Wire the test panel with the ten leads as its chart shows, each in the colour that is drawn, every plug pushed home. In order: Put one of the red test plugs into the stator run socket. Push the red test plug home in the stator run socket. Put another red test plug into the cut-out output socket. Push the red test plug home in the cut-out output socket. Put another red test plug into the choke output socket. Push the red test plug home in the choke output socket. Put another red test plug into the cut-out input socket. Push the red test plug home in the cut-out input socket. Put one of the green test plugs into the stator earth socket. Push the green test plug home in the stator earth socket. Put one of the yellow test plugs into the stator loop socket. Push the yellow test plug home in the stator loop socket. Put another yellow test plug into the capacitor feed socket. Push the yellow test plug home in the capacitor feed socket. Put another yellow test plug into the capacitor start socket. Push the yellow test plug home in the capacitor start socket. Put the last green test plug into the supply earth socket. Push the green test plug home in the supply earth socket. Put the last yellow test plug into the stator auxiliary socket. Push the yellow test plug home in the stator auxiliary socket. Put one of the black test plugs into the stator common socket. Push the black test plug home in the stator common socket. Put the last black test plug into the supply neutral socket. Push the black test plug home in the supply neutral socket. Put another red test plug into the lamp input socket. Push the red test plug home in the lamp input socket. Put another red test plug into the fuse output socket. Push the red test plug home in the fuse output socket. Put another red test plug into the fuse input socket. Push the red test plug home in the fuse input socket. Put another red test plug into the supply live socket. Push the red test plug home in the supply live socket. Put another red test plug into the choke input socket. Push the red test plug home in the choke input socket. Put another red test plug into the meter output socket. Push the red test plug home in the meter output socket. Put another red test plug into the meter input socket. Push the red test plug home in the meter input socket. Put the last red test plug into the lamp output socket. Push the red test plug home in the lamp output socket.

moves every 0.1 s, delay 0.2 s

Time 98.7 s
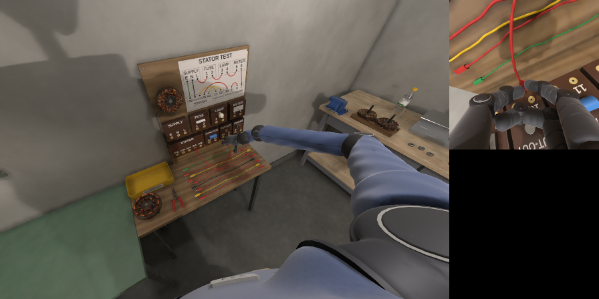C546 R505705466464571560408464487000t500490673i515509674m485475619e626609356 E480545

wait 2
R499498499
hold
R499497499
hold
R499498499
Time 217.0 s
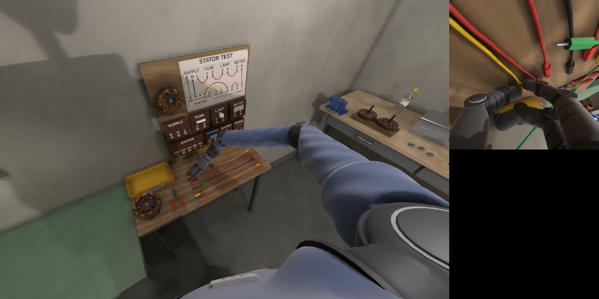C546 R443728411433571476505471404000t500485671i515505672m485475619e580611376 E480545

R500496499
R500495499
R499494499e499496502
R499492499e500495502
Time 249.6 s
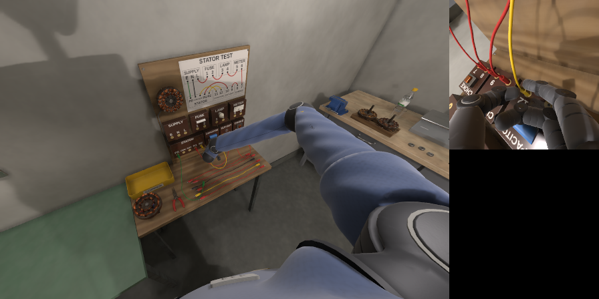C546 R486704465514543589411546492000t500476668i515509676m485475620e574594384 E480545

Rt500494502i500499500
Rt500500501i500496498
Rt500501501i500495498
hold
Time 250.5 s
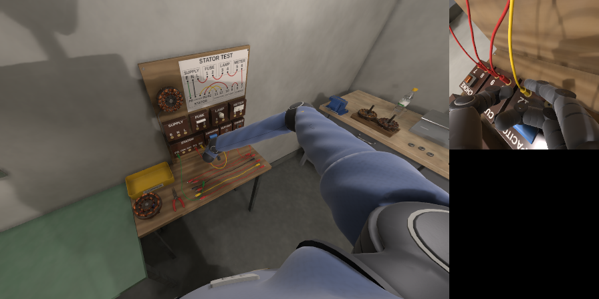C546 R486702462514543589411546492001t500468670i515508676m485475620e576595383 E480545

R510494466499510505500i500501501
R511496468499510505500
R512497470499511505500i500501500
R515498472499512505500
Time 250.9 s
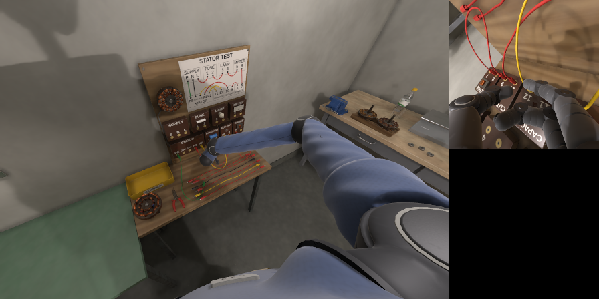C546 R488699451520546587409541500000t500468670i515507676m485475620e584608376 E480545

R519499474500514506500e520541468
R523500478500516508500
R526501483501517509500
R528502489502517508500
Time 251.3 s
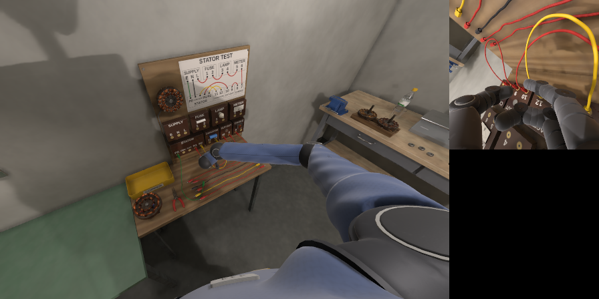C546 R495699440531551581407533515001t500468670i515508676m485475620e593630362 E480545

R529502495502517508500
R530503499501517508500
R531503501501517509500
R531504501502517509500
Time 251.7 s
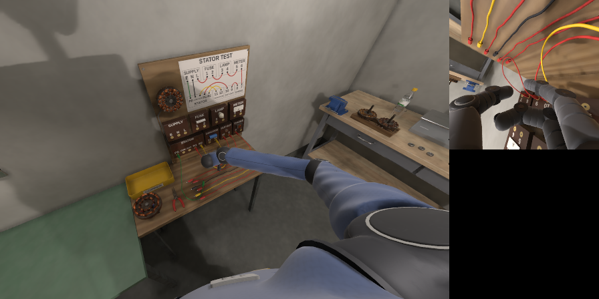C546 R507700436543555572410521537001t500468670i515508676m485475620e599642350 E480545

R531503502502517508500
R530503502502517508500
R530503502503517508500
R530503502505516507500
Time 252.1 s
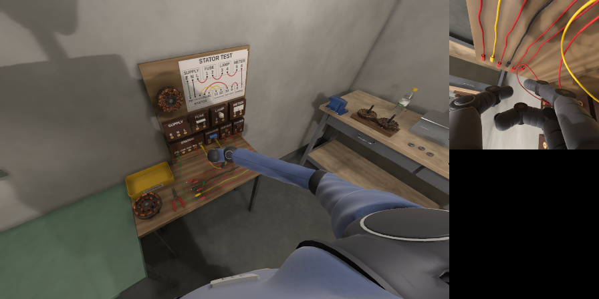C546 R522702437552562559421508561001t500468670i515508676m485475620e603650339 E480545

R530503502505516507500
R531503502506517507500
R531504502506517506500
R530503502506516506500
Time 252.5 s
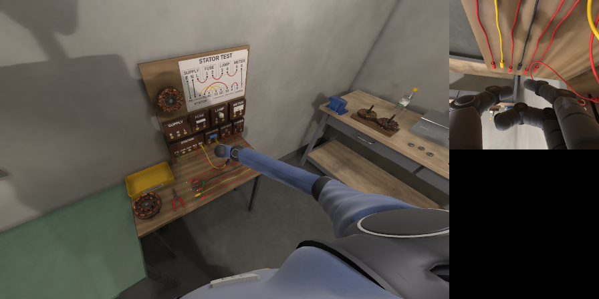C546 R534704438558565550436497577001t500468670i515508676m485475620e605652336 E480545

R529505502506516507500
R528508501506517507500
R524511502506516506500
R519516501505515505500
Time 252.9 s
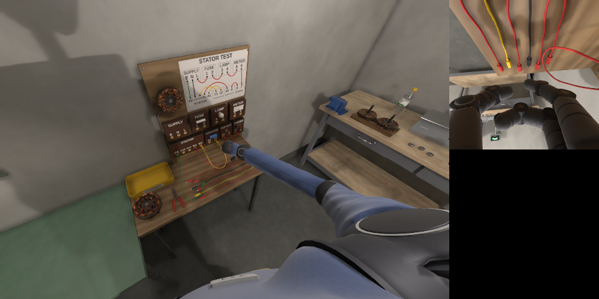C546 R547707439562567541457485589001t500468670i515508676m485475620e608654332 E480545

R514519500505513504500
R508520500504510503500
R504518500504507502500
R501514499503505502500
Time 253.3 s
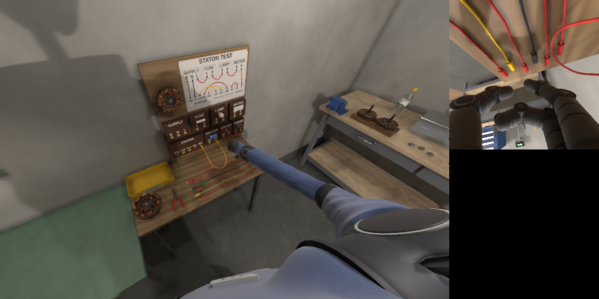C546 R557715439565570531482474595001t500468670i515508676m485475620e607656329 E480545

R500507498
hold
hold
hold
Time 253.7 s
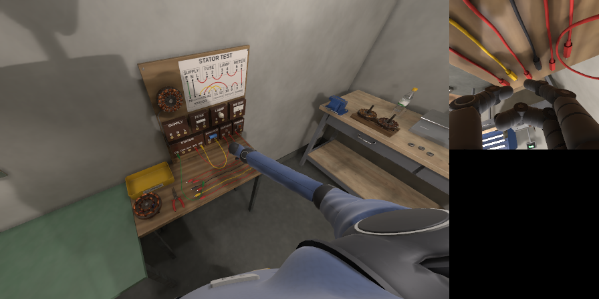C546 R558721439565570529488471595001t500468670i515508676m485475620e606657329 E480545

hold
hold
R499498500
hold
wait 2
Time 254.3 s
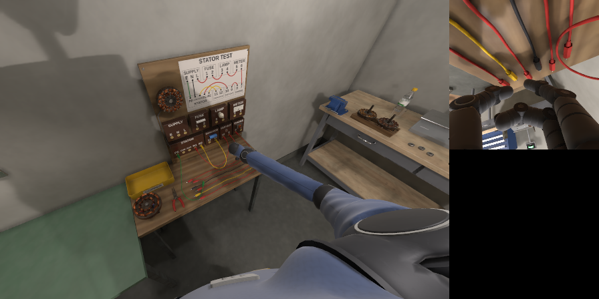C546 R557720440565570529488471595001t500468670i515508676m485475620e606657329 E480545

Rt500495500i500491494
hold
Ri500492494
Rt500498501i500496497
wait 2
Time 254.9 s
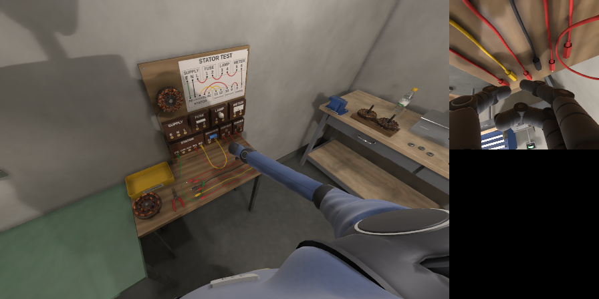C546 R557720440565570529488471595001t500464670i515500671m485475620e606657329 E480545

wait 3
R500506495500501500500
R501513492
R500515492500501500500
R500511496
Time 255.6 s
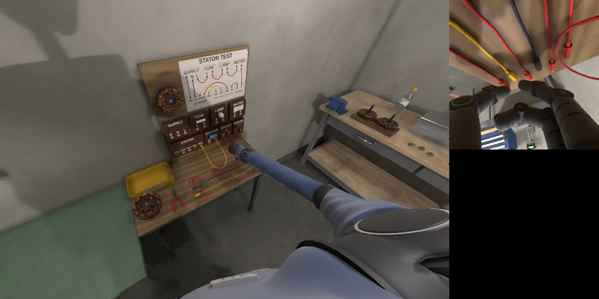C546 R558723439565570529489472595002t500463671i515498669m485475620e606658329 E480545

R499506498
Rt500501499
Rt500502497
R500499499
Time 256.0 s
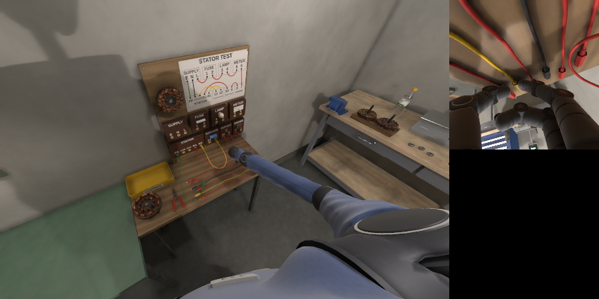C546 R558727437566570528489472595001t500463670i515498669m485475620e605658328 E480545

hold
hold
hold
Rt500517500
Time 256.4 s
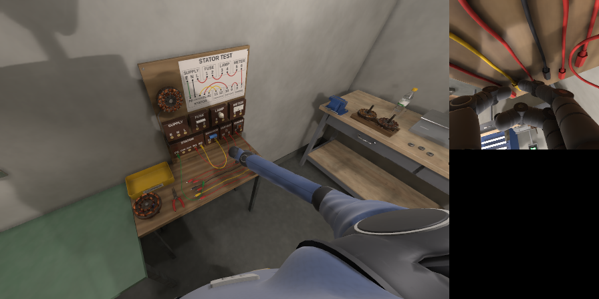C546 R558727437565570528489472595000t500465667i515498669m485475620e605658328 E480545

Rt500515502
Rt500515502
Rt500516499i500499499
Rt500519496i500497498
